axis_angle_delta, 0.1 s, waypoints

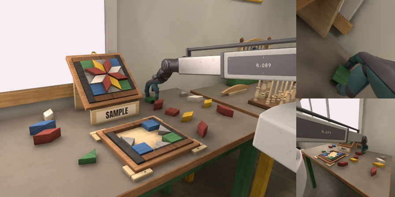R 822 173 865, 0 0 -100, 96 27 0, 49, tips 16 14 122, 23 78 123, 6 77 123, -8 30 72, -16 31 63. Base. Camera -231 677 1281, 85 -39 -34, -40 -91 5

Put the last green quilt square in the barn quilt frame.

position: 0.0 0.1 0.2; rotation: 0.52 -0.42 -0.74 0.2; gripper: 3.5; thumb: 0.0 1.5 -0.3; index: -0.1 -0.9 -0.1; middle: 0.0 -1.0 -0.2; ring: 0.0 -0.1 -0.4; little: 0.0 -0.1 -0.4
base: 0.0 0.0 0.0
